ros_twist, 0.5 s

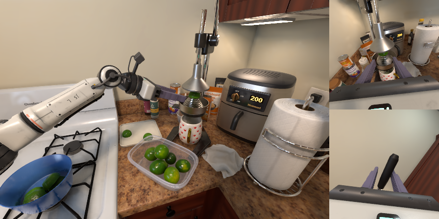R 676 -130 1595, 91 35 22, 21 -85 48, 45. L 660 -54 1171, 41 -82 -39, -89 -45 0, 64. Base. Head 0 29. Camera 161 -1 1378, 88 0 -48, 0 -100 0

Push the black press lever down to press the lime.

right_twist: {linear: {x: -0.149, y: 0.101, z: -0.120}, angular: {x: -0.68, y: -0.12, z: 0.03}}
right_gripper: {position: 0.044}
left_twist: {linear: {x: 0.000, y: 0.000, z: 0.000}, angular: {x: 0.00, y: 0.00, z: 0.00}}
left_gripper: {position: 0.064}
cmd_vel: {linear: {x: 0.000, y: 0.000}, angular: {z: 0.000}}
head: {pan: 0.00, tilt: 0.00}
